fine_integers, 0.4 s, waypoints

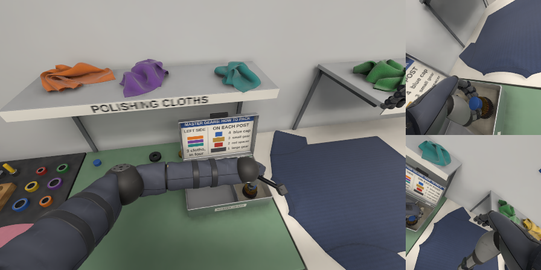R 428 -435 448, 0 0 -100, 100 0 0, 96, tips 15 -12 123, 21 106 124, 4 106 125, -13 107 122, -28 104 102. L 497 -190 86, 0 0 -100, -81 59 0, 25, tips 15 -27 124, 24 -66 125, 6 -68 125, -10 -42 56, -22 -42 51. Head 0 43. Camera 133 0 679, 73 0 -68, 0 -100 0
42821,-43545,44818,-22215,-22202,-5,9600,1494,-1204,12306,2111,10565,12424,395,10633,12532,-1254,10668,12163,-2815,10435,10223,49748,-18996,8591,-14222,27988,-38,2539,1507,-2680,12431,2384,-6627,12498,607,-6810,12500,-991,-4220,5602,-2188,-4228,5093,1,7498

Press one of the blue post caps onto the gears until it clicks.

42810,-43541,44823,-22215,-22203,-5,9600,1492,-1200,12307,2112,10562,12425,393,10631,12533,-1256,10666,12164,-2816,10434,10224,49739,-18949,11155,-14231,27982,-35,1053,1614,-3579,12222,2356,-6187,12402,602,-6431,12415,-1038,-4170,5663,-2138,-4186,5117,-1,7497
